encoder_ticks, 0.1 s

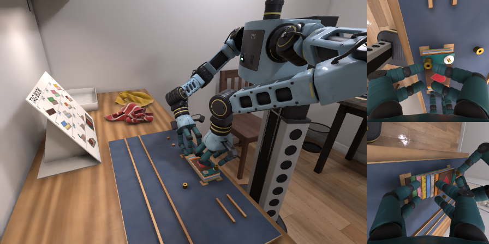R joints 45 -4 -71 69 -104 61 124, 364 217 45, -24 66 -71, -25 67 70, 28, tips 18 -22 131, 19 22 131, -19 22 131, -19 -24 132. L joints 27 92 -59 132 -108 59 58, 307 306 50, 3 -12 -99, 97 24 0, 13, tips 19 14 109, 19 -14 109, -19 -14 109, -19 14 109. Torso joints 723. Base. Camera 454 801 440, -8 -90 -43, -100 8 2
2557,2008,1242,2831,862,2739,3463,28,18,-22,131,19,22,131,-19,22,131,-19,-24,132,2350,3093,1380,3554,823,2724,2709,13,19,14,109,19,-14,109,-19,-14,109,-19,14,109,723,0,0,2048

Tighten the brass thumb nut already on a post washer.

2551,2001,1241,2817,865,2732,3454,30,18,-24,132,19,22,131,-19,22,131,-19,-31,133,2344,3101,1378,3562,764,2701,3160,13,19,14,109,19,-15,109,-19,-14,109,-19,14,109,722,0,0,2048
